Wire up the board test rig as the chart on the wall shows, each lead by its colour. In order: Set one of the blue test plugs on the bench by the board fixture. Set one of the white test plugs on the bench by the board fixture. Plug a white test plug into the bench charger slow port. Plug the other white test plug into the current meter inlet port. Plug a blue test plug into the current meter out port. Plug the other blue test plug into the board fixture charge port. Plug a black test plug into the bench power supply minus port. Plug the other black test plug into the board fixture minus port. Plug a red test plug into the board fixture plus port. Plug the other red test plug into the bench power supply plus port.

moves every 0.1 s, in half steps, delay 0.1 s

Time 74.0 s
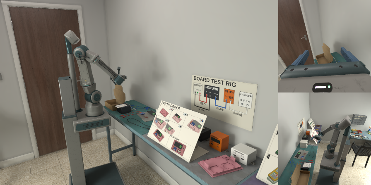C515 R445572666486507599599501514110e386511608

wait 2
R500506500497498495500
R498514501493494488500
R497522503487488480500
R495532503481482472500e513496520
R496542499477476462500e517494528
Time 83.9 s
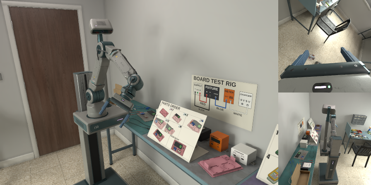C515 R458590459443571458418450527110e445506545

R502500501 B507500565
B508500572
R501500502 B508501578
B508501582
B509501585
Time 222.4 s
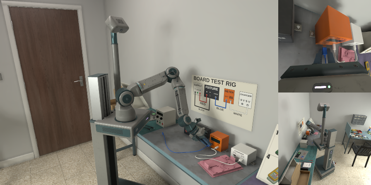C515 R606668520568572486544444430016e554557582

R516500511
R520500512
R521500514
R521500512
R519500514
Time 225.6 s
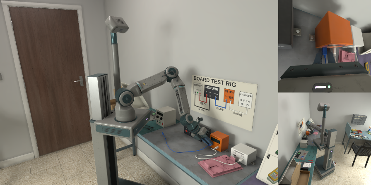C515 R609668522567572484544444430016e554557584

R495500496
R493500496
hold
hold
R488496490503496503522
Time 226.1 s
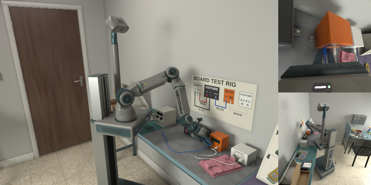C515 R609668522569571486544444430016e554557583

R482490484508490508500
R472484475513484512500
R472480473515480513500
R469478470518478516500
R467476470520476516500e494466419
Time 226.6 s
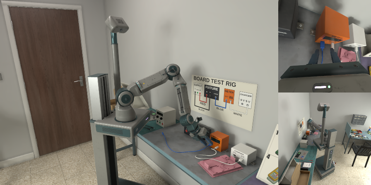C515 R604665517563577500556454431038e554551571

R463474469522474519500
R463474469522472519500
R462472466522472519500
R460474464520474518500
R462474466520474518500
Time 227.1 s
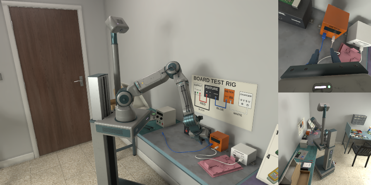C515 R594658509547584528577477440038e552544552

R463474469520474516500
R465478469518478516500
R470480473515482513500e503518461
R476484481512486510500
R485490487509490507500
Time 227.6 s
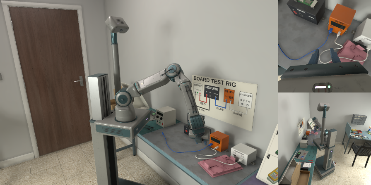C515 R585652502529583548589496454038e551547539

R491496493
R499498498501498502500
hold
R500500500
hold
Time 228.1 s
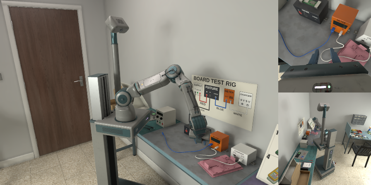C515 R584651500524582552590500457038e552548536

hold
hold
B497500503
B488500512
B475499527
R497498503 B462499542
